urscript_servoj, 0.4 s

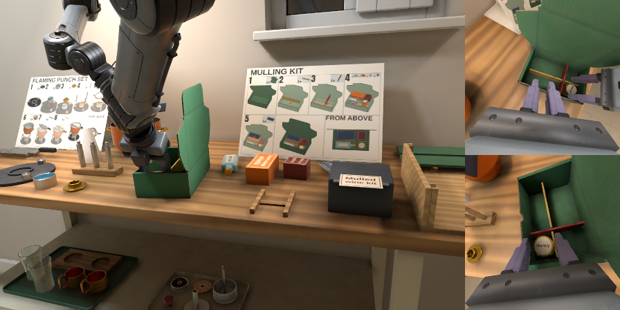R joints 30 23 -112 95 8 -33 -131, 188 82 66, 19 60 -78, 89 -44 -12, 50. L joints 7 59 -106 125 62 -38 -151, 190 199 166, 59 -17 -79, -28 -96 0, 18. Torso joints 782. Base. Camera 137 -738 336, 28 91 -30, 95 -31 -6
servoj([0.5193, 0.4086, -1.9567, 1.6539, 0.1442, -0.5684, -2.2794]) # right
rq_move(119) # right
servoj([0.1246, 1.0255, -1.8479, 2.1863, 1.0847, -0.6712, -2.6334]) # left
rq_move(206) # left
set_torso([0.782])
set_base([0.000, 0.000, 0.0000])

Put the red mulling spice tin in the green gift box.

servoj([0.5495, 0.4482, -1.9436, 1.7684, 0.1162, -0.6374, -2.2727]) # right
servoj([0.1885, 1.1035, -1.8212, 2.2652, 0.9845, -0.7135, -2.5960]) # left
rq_move(97) # left
set_base([0.000, 0.000, -0.0002])
